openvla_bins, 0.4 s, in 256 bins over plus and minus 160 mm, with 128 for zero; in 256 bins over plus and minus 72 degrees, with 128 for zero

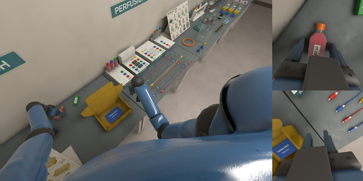R -11 15 884, -9 29 95, 94 -28 17, 34. L -608 184 904, 3 36 93, 99 13 -8, 74. Base. Camera 1668, 0 -51 -86

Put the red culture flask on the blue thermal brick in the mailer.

128 128 128 128 128 128 93 128 129 129 128 128 128 110 128 128 128
